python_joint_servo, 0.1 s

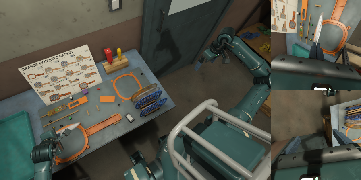R joints 125 74 -98 103 -75 113 -149, 381 -398 325, 0 0 -100, 0 100 0, 110. L joints 91 97 -83 113 -94 69 -73, 424 470 214, 48 -2 -88, -88 1 -48, 1. Torso joints 380. Base. Camera 137 214 989, 38 -25 -89, -48 -87 3
right.servo_j([2.179, 1.298, -1.709, 1.791, -1.302, 1.969, -2.605])
right.gripper.move(0.110)
left.servo_j([1.582, 1.688, -1.446, 1.974, -1.648, 1.213, -1.276])
left.gripper.move(0.001)
torso.move(0.380)
base.move(0.000, 0.000, 0.000)

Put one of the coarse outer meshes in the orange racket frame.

right.servo_j([2.202, 1.300, -1.739, 1.795, -1.299, 1.959, -2.608])
left.servo_j([1.678, 1.709, -1.603, 1.951, -1.675, 1.138, -1.317])
left.gripper.move(0.000)
torso.move(0.382)
